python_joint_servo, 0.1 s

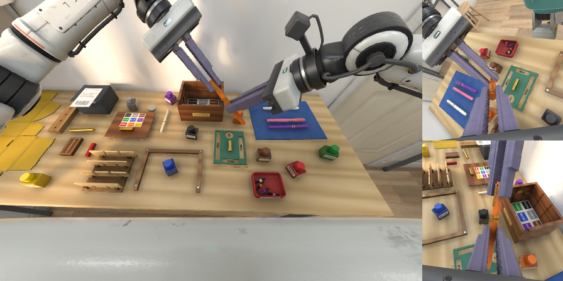R joints 86 57 -77 125 -88 54 4, 441 -59 182, 30 64 -71, 91 -42 0, 12. L joints 87 25 -66 75 -59 90 -98, 466 -5 233, -30 -64 -71, -52 73 -44, 13. Torso joints 296. Base. Head 0 56. Camera 141 0 453, 56 0 -83, 0 -100 0
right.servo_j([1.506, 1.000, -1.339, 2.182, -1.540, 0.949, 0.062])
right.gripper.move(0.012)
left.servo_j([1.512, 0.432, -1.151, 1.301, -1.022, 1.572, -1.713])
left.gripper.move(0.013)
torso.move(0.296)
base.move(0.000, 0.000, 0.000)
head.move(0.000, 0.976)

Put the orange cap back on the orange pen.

right.servo_j([1.507, 0.998, -1.338, 2.182, -1.538, 0.948, 0.063])
right.gripper.move(0.000)
left.servo_j([1.475, 0.413, -1.088, 1.304, -1.074, 1.606, -2.144])
left.gripper.move(0.000)
head.move(-0.002, 0.976)
